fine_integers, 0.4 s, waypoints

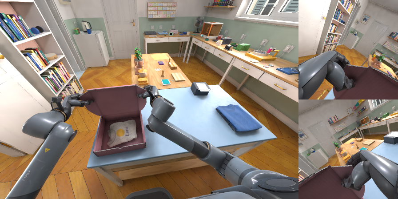R 575 -37 223, 59 69 -43, 75 -66 -2, 37, tips 17 20 123, 26 74 125, 6 74 125, -15 73 121. L 568 254 217, 63 -65 -43, -71 -71 3, 38, tips 17 -19 123, 26 -74 125, 6 -74 125, -15 -74 121. Base. Head -9 43. Camera 132 -12 580, 72 -11 -68, -15 -99 0
57467,-3693,22319,-21235,-9525,-13352,3747,1676,1983,12335,2600,7404,12474,560,7356,12456,-1496,7349,12072,56794,25437,21733,21724,-8791,13543,3803,1719,-1930,12326,2600,-7405,12481,560,-7361,12472,-1502,-7412,12059,0,0,0,-1500,7497

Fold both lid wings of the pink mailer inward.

57801,-4269,22391,-21105,-9689,-13266,3772,1686,1967,12336,2607,7449,12489,560,7363,12452,-1463,7297,12036,57030,26161,21804,21598,-8959,13458,3741,1730,-1925,12326,2606,-7382,12510,560,-7368,12468,-1460,-7351,12070,4,0,-5,-1519,7497
